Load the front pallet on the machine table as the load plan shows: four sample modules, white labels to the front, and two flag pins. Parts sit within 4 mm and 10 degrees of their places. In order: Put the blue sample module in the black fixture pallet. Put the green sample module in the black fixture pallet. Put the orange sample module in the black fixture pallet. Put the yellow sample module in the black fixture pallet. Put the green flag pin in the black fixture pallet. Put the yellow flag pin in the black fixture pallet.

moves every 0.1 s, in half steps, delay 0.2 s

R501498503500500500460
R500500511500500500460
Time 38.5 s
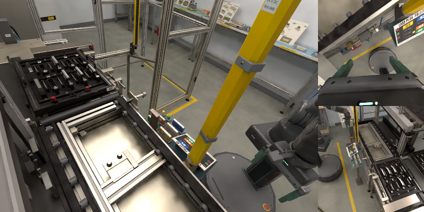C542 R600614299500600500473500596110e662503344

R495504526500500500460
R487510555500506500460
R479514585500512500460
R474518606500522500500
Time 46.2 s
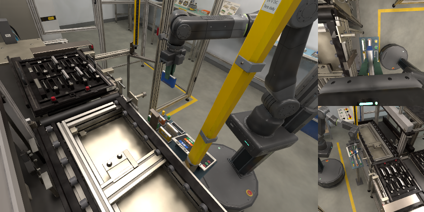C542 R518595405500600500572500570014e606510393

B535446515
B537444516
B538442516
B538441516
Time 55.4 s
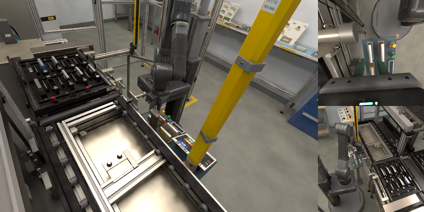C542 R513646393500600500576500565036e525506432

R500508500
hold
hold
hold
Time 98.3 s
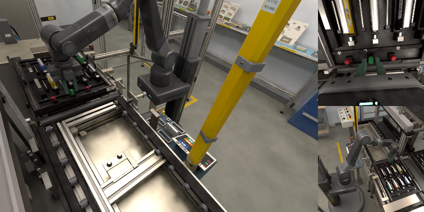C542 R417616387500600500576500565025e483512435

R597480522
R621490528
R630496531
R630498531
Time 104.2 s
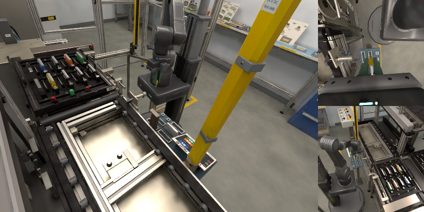C542 R505610419501600499576500565014e521498493

R378464531
R374474531
R371482532
R371490532
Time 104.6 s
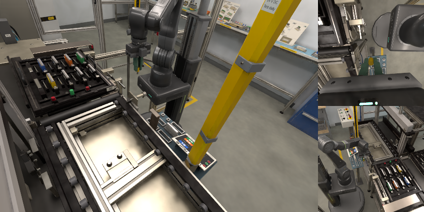C542 R479601426501600499576500565014e528498490

R371494532
R369498533
R369502533
R370504534
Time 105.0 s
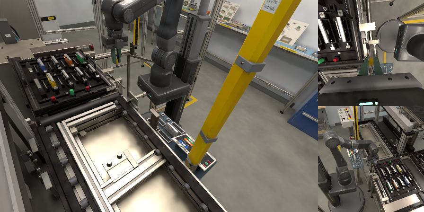C542 R451599433501600499576500565014e520497475

R370504534
R372506535
R377512533
R398530526
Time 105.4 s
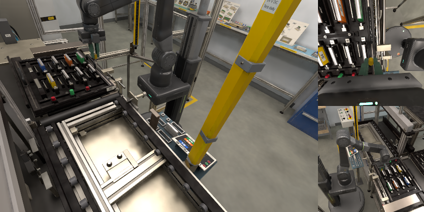C542 R423599440501600499576500565014e501499465

R424548520
R458552512
R485546505
R497528501
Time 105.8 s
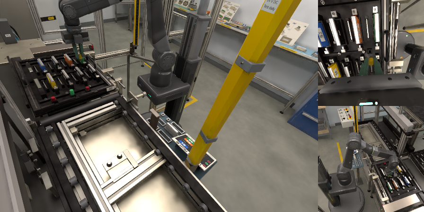C542 R406608444501600500576500565014e485504461

R502514501
hold
hold
hold
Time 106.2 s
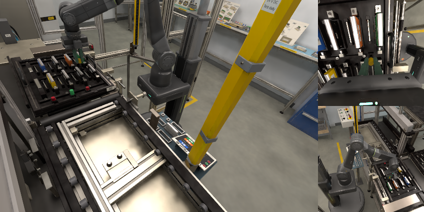C542 R406612444500600500576500565014e483505460

hold
hold
R504498500
hold
R503498499
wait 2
R502512501
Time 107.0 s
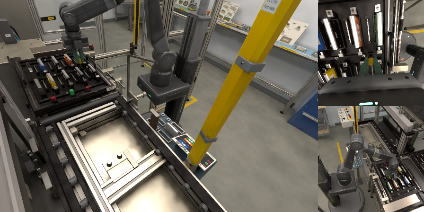C542 R406612444500600500576500565014e483505460

R502524501
R502530501
R502530501
R502522501
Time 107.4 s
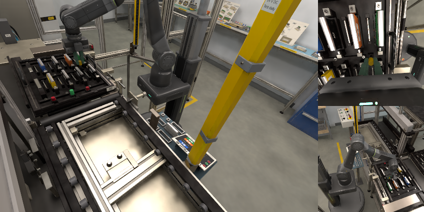C542 R406616444500600500576500565014e481506459

R502510501
hold
hold
R503500499500500500511
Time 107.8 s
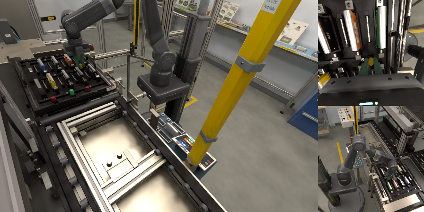C542 R406620444500600500576500565014e479507458

hold
hold
R502500501
R502488501
R502468501
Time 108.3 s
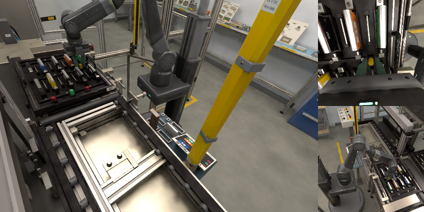C542 R406620444500600500576500565025e479507458

R502438501500500500540
R504402502500500500540
R504386502500500500540
R502394501500500500540
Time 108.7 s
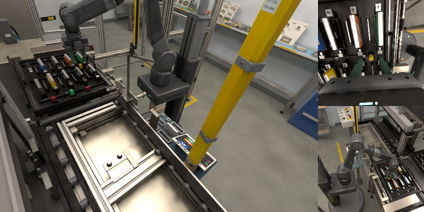C542 R406607444500600500576500565066e486504461

R500420500500500500524
R502448501
R502472501
hold
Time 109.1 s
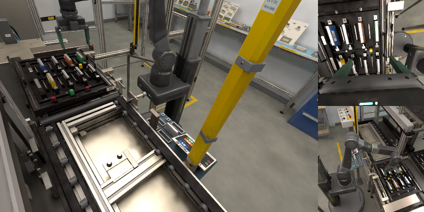C542 R406589444500600500576500565110e492501464

hold
hold
hold
hold
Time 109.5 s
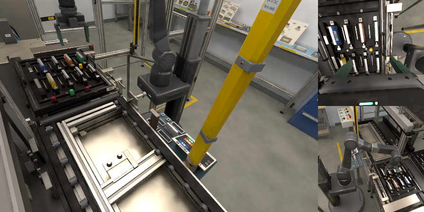C542 R406587444500600500576500565110e492501464

hold
hold
hold
hold
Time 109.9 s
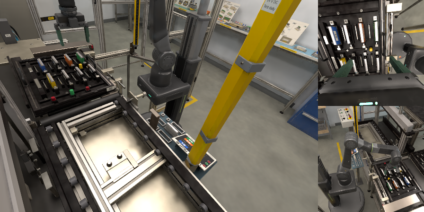C542 R406587444500600500576500565110e492501464

hold
hold
hold
hold
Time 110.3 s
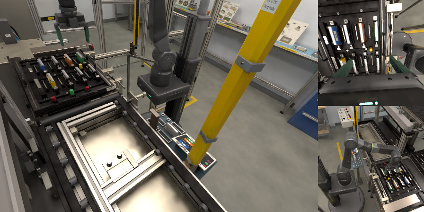C542 R406587444500600500576500565110e492501464

done
